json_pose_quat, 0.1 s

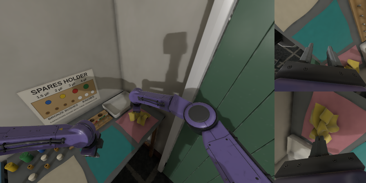R 659 -4 911, 30 -4 -95, -95 9 -31, 2. L 376 201 931, 17 0 -99, 99 -1 17, 44. Base. Head 0 36. Camera 138 0 1471, 81 0 -59, 0 -100 0
{"right": {"position": [0.659, -0.004, 0.911], "rotation": [0.102, -0.664, 0.732, -0.116], "gripper": 0.002}, "left": {"position": [0.376, 0.201, 0.931], "rotation": [0.058, 0.707, 0.703, 0.061], "gripper": 0.044}, "base": [0.000, 0.000, 0.000], "head": [0.000, 0.629]}

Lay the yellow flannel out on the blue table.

{}
